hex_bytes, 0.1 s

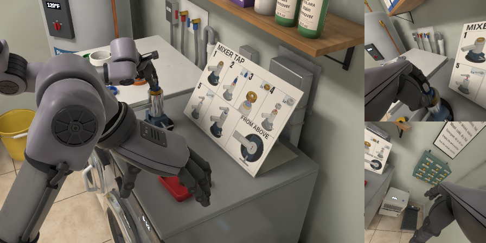R -33 419 403, 0 100 0, 99 0 15, 96, tips 15 -12 123, 26 105 124, 5 106 125, -16 106 122, -40 102 103. L -102 641 1104, 33 94 6, 6 4 -100, 17, tips 15 -30 124, 22 -63 125, 5 -60 125, -12 -43 56, -28 -40 50. Base. Camera 822, 0 59 81, 100 1 0

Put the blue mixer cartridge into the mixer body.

800800800800800800000800800800800800800800800800800800800800800800800800800800800800CE77FA8338098007E68078007E8807800800800800800800800800800
